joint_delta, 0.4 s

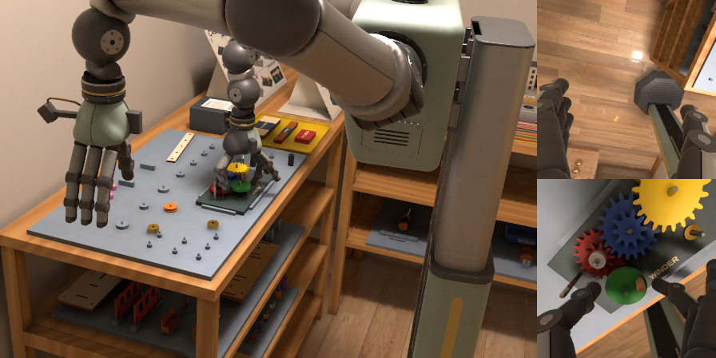R joints 95 48 -121 124 -66 -12 -62, 390 -232 60, -1 -1 -100, -70 -71 1, 60, tips 0 -40 144, 23 93 137, 0 38 146, -23 92 138. L joints 151 59 -142 114 -83 26 -137, 447 392 326, 0 0 -100, 0 -100 0, 126, tips 0 76 145, 23 -74 147, 0 -74 147, -23 -74 147. Torso joints 792. Base. Camera 48 1259 806, 16 -89 -43, -98 -21 6

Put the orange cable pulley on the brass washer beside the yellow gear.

R505501503505495504504501t500499500i500509493m500501500r500510492 B500500500
